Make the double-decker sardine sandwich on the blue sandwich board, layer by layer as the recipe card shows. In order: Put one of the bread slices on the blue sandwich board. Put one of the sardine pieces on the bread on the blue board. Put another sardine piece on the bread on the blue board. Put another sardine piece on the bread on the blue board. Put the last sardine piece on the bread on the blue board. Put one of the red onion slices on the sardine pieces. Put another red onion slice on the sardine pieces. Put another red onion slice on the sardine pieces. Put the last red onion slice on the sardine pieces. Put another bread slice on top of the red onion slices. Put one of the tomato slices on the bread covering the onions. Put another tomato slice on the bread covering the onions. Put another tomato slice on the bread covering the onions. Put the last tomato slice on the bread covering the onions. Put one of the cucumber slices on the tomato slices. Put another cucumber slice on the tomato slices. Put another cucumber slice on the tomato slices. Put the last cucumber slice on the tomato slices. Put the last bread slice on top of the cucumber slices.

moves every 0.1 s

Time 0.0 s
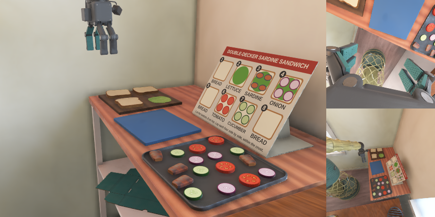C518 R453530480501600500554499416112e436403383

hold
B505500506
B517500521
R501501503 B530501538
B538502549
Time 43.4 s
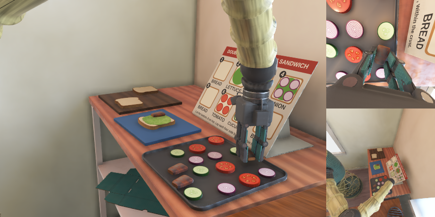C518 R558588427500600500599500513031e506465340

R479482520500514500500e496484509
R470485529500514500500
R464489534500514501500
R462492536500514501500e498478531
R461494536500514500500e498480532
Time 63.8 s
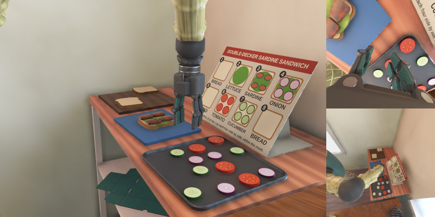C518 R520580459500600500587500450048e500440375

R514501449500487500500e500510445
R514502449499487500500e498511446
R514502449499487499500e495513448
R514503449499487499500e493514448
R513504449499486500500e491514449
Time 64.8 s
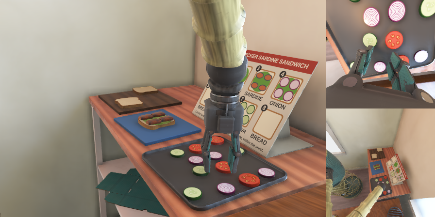C518 R535586405500600501600500499048e492457318

R508506476499487500500e494509482
R505504485499490499500e496505491
R502502493499494499500e498502497
R500500498499497500500
hold
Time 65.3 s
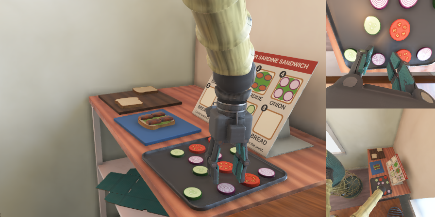C518 R537587399500600500599500513048e490461312

hold
hold
hold
R499499501
R499499502
hold
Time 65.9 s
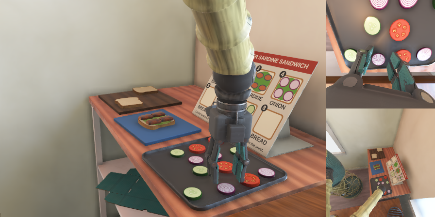C518 R537587399500600500599500512048e490461313

hold
R499499500
hold
R499503500
R498510500
R498514500
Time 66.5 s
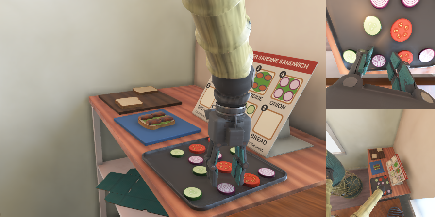C518 R536590399499600500599501512048e491461313

R499513500e505507500
R500508500e503507498
R499504500
hold
R499501500500500500491
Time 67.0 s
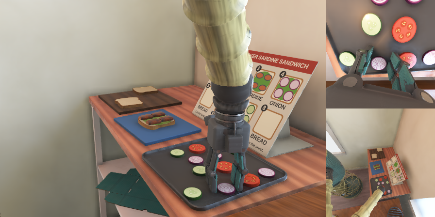C518 R536593399500600500599500512048e492463314

hold
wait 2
R499500500
R499498500
R499492500
R499484501
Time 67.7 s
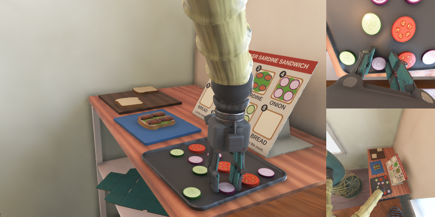C518 R536593399500600500599500513040e491462313

R497480508e495491500
R493479520e500490508
R488482533e507488519
R485486544e512486530
R483489549e514486538
